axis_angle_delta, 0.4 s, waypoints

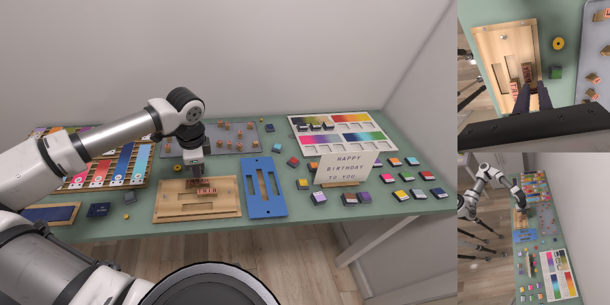R 635 -9 77, 1 0 -100, 100 -4 1, 16. Base. Head -13 48. Camera 247 -17 571, 65 -15 -74, -22 -98 0

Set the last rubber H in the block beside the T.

position: -4.6 2.1 -0.4; rotation: 0.02 0.09 -1.00 5.7; gripper: 0.9
base: -0.1 0.0 0.0
